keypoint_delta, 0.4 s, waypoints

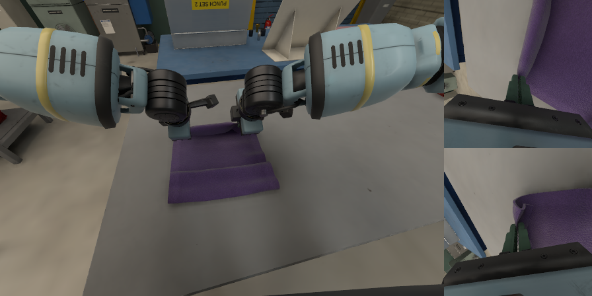R 61 322 397, -8 82 57, 13 58 -81, 5. L -114 319 374, -8 81 58, 11 58 -81, 4. Base. Head -3 48. Camera 378, 0 74 67, 100 0 0

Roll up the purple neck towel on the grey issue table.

R505521465495468529493469542 L505521464493470542495469530 B500500500
